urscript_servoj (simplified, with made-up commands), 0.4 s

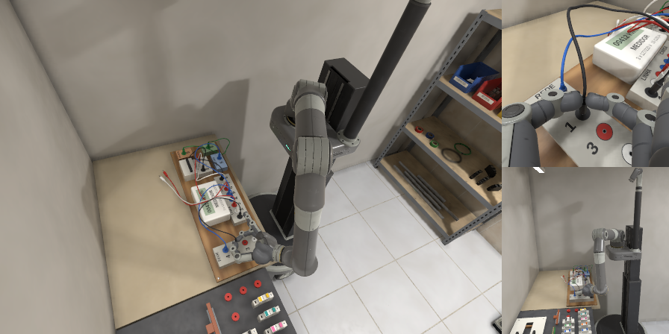R joints -55 73 12 94 -99 96 -129, 442 270 942, 58 -70 -42, -77 -64 0, 3, tips 0 -16 158, 30 111 168, 0 10 160, -30 110 169. Torso joints 960. Base. Camera 681 671 1952, -34 -55 -76, -90 41 11
servoj([-0.9538, 1.2711, 0.2023, 1.6399, -1.7276, 1.6764, -2.2428])
rq_move(251)
set_thumb([0.000, -0.016, 0.158])
set_index([0.030, 0.111, 0.168])
set_middle([0.000, 0.010, 0.160])
set_ring([-0.030, 0.110, 0.169])
set_torso([0.960])
set_base([0.000, 0.000, 0.0000])

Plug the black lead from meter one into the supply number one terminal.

servoj([-0.9556, 1.2882, 0.1997, 1.6243, -1.7277, 1.6726, -2.2414])
rq_move(254)
set_thumb([0.000, -0.007, 0.153])
set_index([0.030, 0.106, 0.171])
set_middle([0.000, -0.003, 0.153])
set_ring([-0.030, 0.108, 0.171])
set_base([0.000, 0.000, 0.0002])
